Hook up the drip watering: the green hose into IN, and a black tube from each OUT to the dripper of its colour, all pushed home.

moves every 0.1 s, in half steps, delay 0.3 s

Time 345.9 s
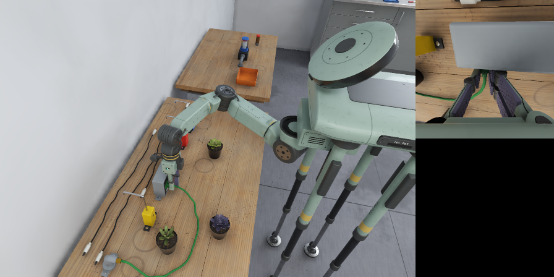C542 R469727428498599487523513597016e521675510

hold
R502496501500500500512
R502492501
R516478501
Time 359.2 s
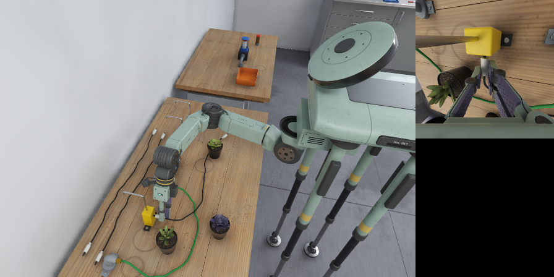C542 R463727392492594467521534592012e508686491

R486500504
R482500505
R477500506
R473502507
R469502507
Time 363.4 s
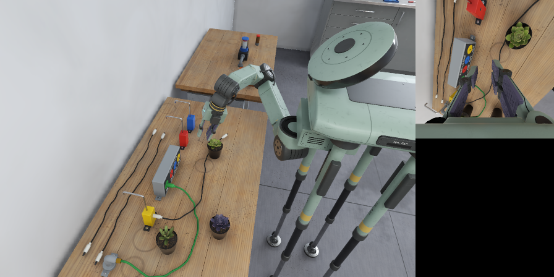C542 R504689472471595507596529502028e573661536

R546518584502538499500
R544532584500538500500e603500491
R542548577500536500500e600502488
R535568565499536502500
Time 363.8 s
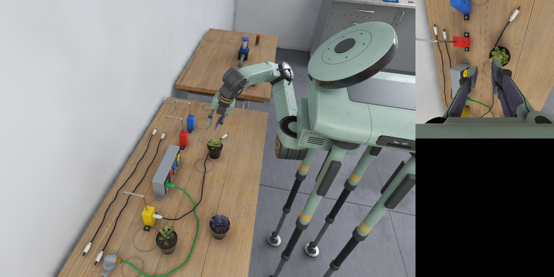C542 R513691488474596515594528479028e595661537

R525586549497534503500
R518598532494534505500
R511598518494532507500
R506588508496526505500
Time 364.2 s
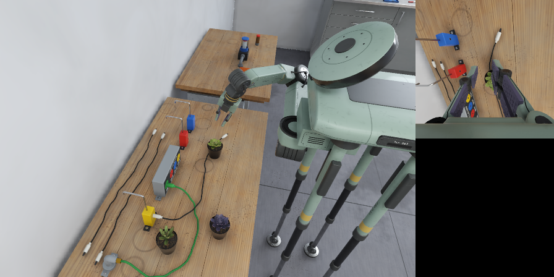C542 R522705504478595521582529452028e612665535

R501562502497516503500
R501532498499508502500
hold
R500500500500500500500
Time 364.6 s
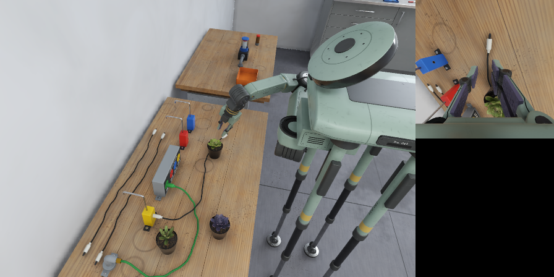C542 R523723507479595521571530436028e616672536

hold
R499502502498500499500
R502508509493500494500
R505518520489500488500
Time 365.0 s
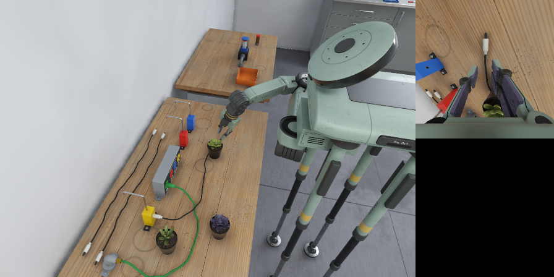C542 R523725507479595522570530435028e616672536

R506524529484498483500
R507528531481498480500
R506534529479500479500e485530510
R506538523479500479500e482530511
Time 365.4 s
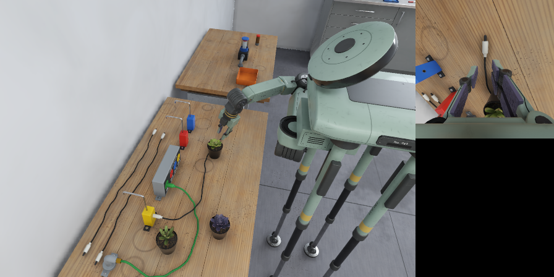C542 R524727510484597516571522434028e616675537

R505534512487500488500
R503526505495500494500
R499514502
hold
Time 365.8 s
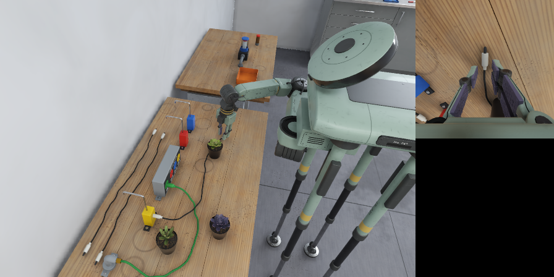C542 R525735515499600500574500432028e613680539

R500500500
hold
hold
hold
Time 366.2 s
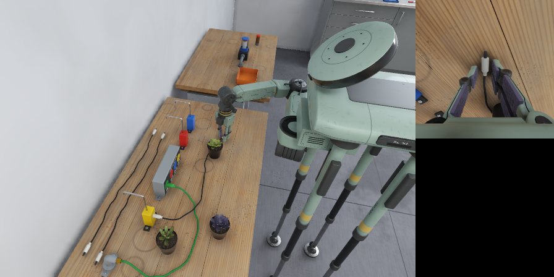C542 R525737516500600500574500432028e613681539

R500500500500500500472
hold
hold
hold
hold
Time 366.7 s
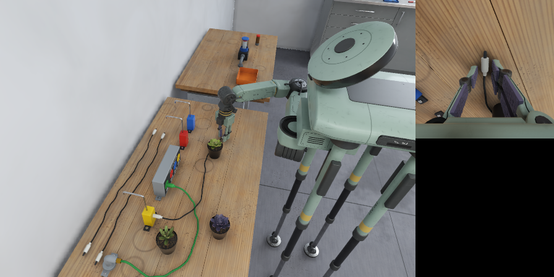C542 R525737515500600500574500432025e613681539

hold
hold
hold
hold
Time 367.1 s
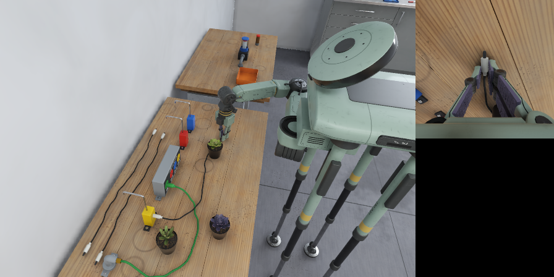C542 R525737515500600500574500432013e613681539

hold
R496488501500498500500
R486466504500496500500
R470454510501486502500
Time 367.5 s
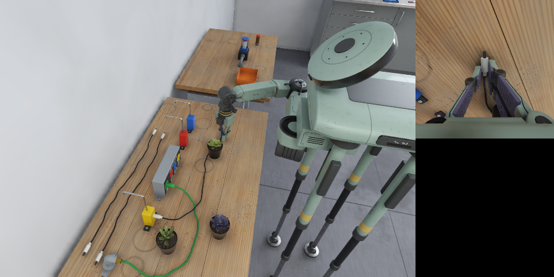C542 R525737515500600500574500432012e613681539

R451454517505474504500
R438464519508466507500
R434472518511464512500
R439476509514466515500
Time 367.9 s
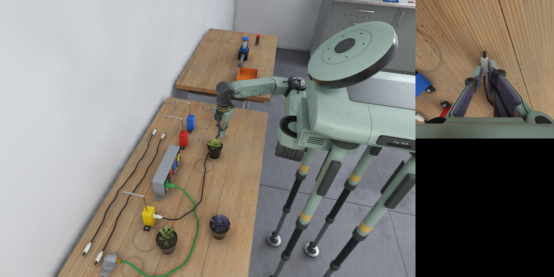C542 R519729518498600501580502441012e607677540

R444474498516466515500
R448472487515466513500
R452468478515466513500
R457466471515464513500
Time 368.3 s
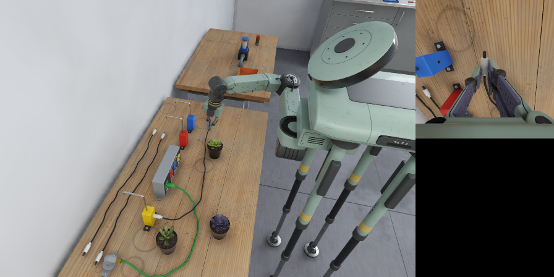C542 R506723520488599509592514464012e599675541

R462466466514464510500
R465464463512464508500e469492499
R469464457512462503500
R472466454510462501500
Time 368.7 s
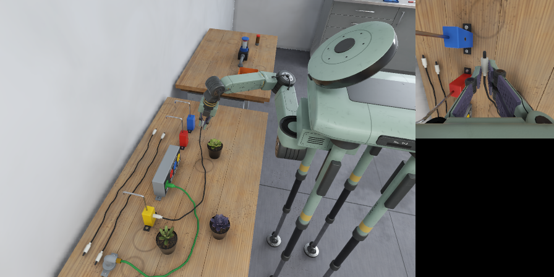C542 R496715513476596516597525494012e592672540

R474466453507462498500
R475468451507462498500
R477470451507462498500
R478474446507460498500
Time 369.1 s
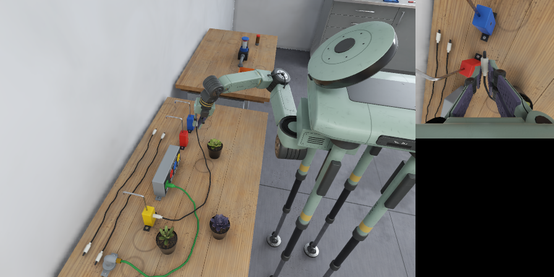C542 R490708503472595515594524523012e584669540

R481478442507460496500
R484488441507462498500
R489496438506462500500
R496504436506460500500
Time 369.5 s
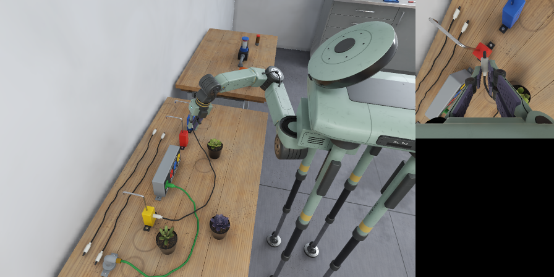C542 R486703493470595512585521548012e575665538

R503516438508462500500
R509528440510462503500
R512536445512462503500
R513544450513462504500e477522500
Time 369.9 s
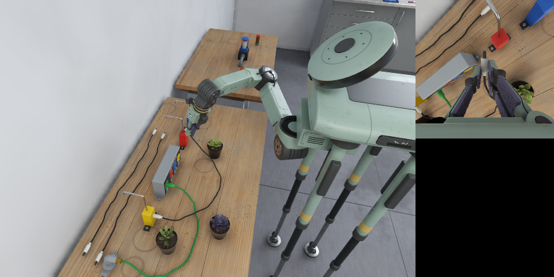C542 R485704480468594509569517571012e568665536

R512554453514464502500
R509562461514464502500
R508568471516464503500
R506566481514468502500
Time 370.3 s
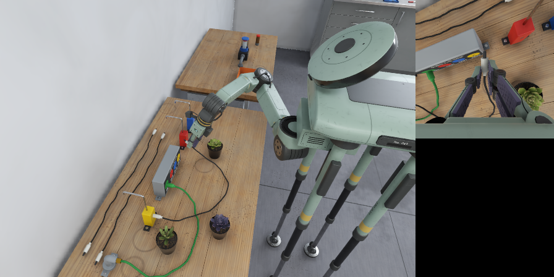C542 R487713469463593508546511588012e563669536

R503554490511478499500
R501536496507486498500
hold
hold
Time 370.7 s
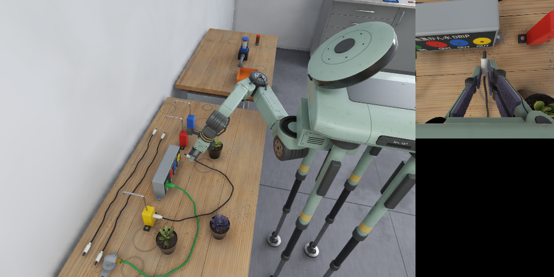C542 R488726464460591509525501597012e560673536

hold
hold
R495500503496500486500
R491498504490500470500
R487496502488500463500
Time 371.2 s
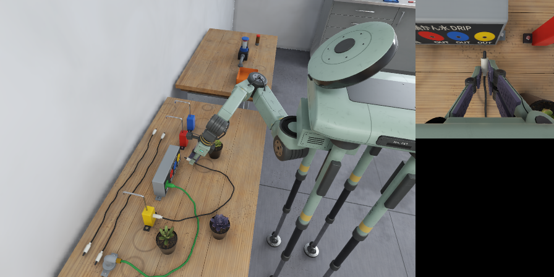C542 R489728464461591509523500597012e560673536

R485494502489500466500
R485492502489500466500
R484490504489500466500
R484494504494500479500
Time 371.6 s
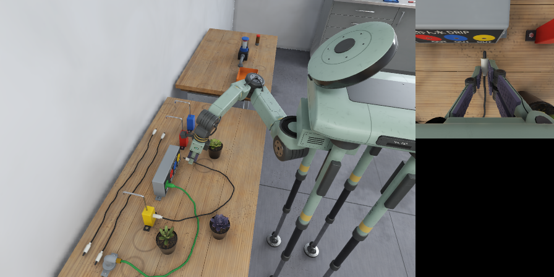C542 R486728465483598502523502597012e554674534

R486498504
R487500502
R486500504
R487500502
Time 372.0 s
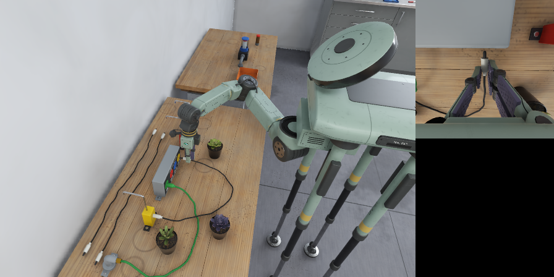C542 R483726466499600497523503597012e548674531

R489500503
hold
R496500501
hold
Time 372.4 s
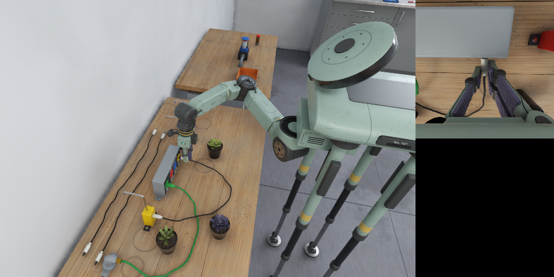C542 R480726466499600497523503597012e546674530

hold
R491500502
R487500502
R484500504
R482500505
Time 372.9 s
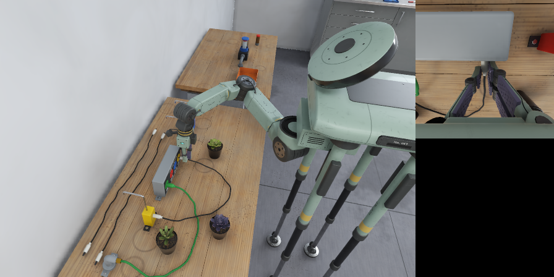C542 R480726466499600497523503597012e546674530

R478500504
R480500505
R480500505
hold
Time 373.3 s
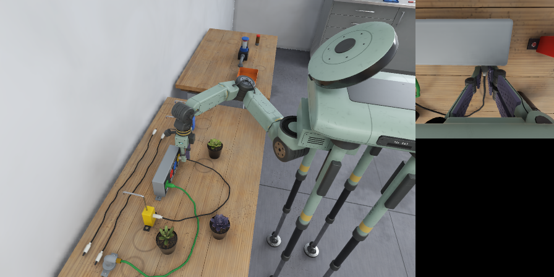C542 R478726467500600497523503597012e544674529

R486500504
R493500502
R498500499
R502500499
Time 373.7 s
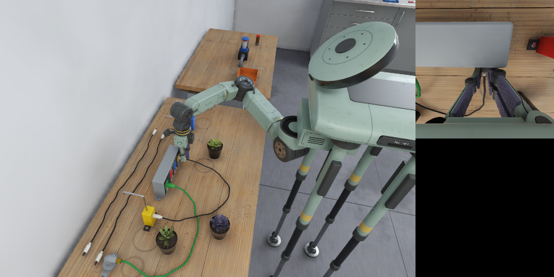C542 R478726467501600497523503597012e544674529

R504500499
hold
hold
R502496501500500500516
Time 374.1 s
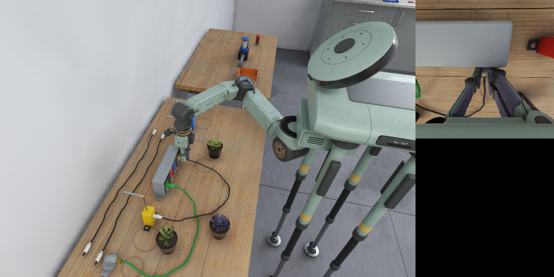C542 R478727467498600497523503597012e545674530

R500490500
R502472501
R503454503500502500500
R502428509501514504500
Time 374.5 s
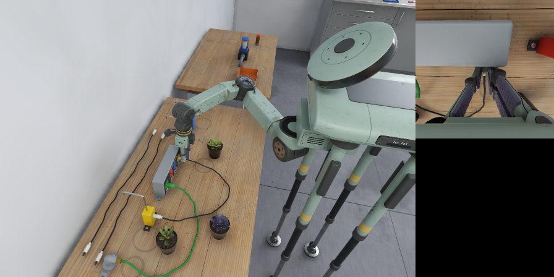C542 R478726467498600497523503597020e545674529

R497408512502524509500
R490406514500530513500e517454492
R485412516501530517500e519458493
R482420518501530519500
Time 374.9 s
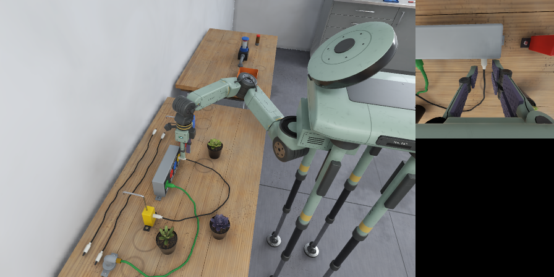C542 R479711468495600498532504595029e548666529

R480422519502530521500
R472426525500532521500
R466432532501532519500
R457442541499532518500e504486495
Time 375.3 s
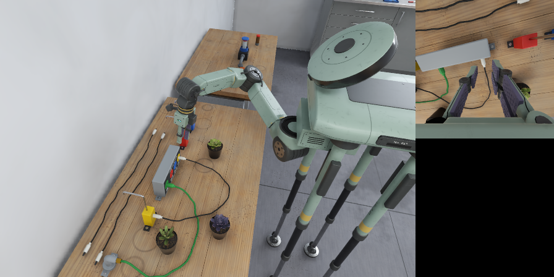C542 R475696471483599501549508587029e553657527

R451452546497532516500e486508498
R444464555495534511500e478512496
R441476558493534508500e480500490
R439488559494534507500e479498487
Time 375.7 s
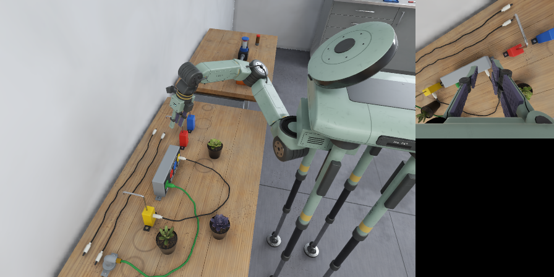C542 R468682479470595506567516573029e553654526

R439498559492534506500
R438514561493536504500
R441528558491534502500
R449544547490534497500
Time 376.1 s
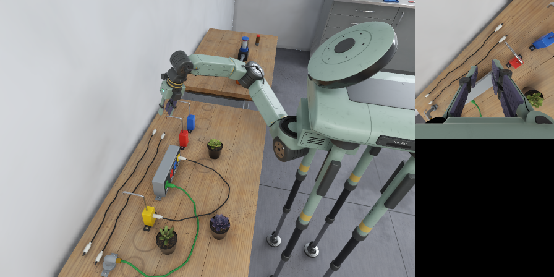C542 R455677491467594509582523553029e548654523

R459558540488532490500
R471564527488530484500
R482570520487528480500
R488568511490526478500
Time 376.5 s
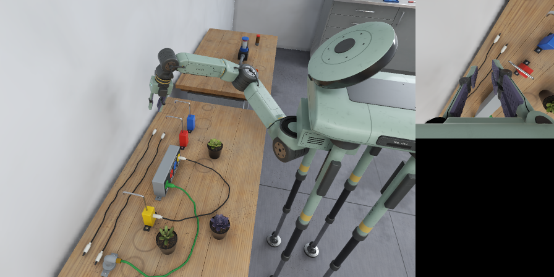C542 R443684502471595510592525529029e541658521

R493570508488526476500
R497572503488526476500
R499574502490526476500
R500578500494526477500
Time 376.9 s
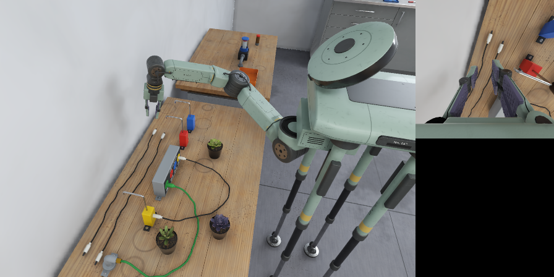C542 R440698506488599505599512507029e532664516

R501584498496526478500
R501572498498522487500
R502554501498516493500
R502528501501508498500
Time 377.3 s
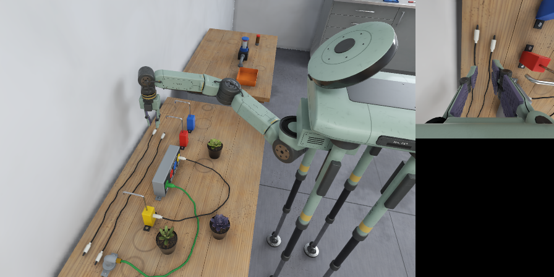C542 R440717506508600499599492485029e524672511

hold
R500500500500500500500
hold
R500500500
